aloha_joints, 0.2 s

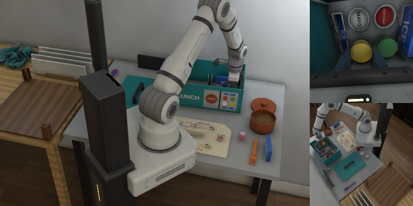R joints -18 47 100 0 34 -116, 584 169 65, -1 0 -100, 72 69 -1, 48. Torso joints 562. Base. Camera -532 -896 1177, 43 66 -62, 84 -55 -1
[-0.312, 0.820, 1.743, 0.000, 0.587, -2.023, 0.44, 0.562, 0.000, 0.000, 0.000]

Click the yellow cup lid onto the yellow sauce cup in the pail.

[-0.312, 0.829, 1.741, 0.000, 0.580, -2.023, 0.35, 0.562, 0.000, 0.000, 0.000]
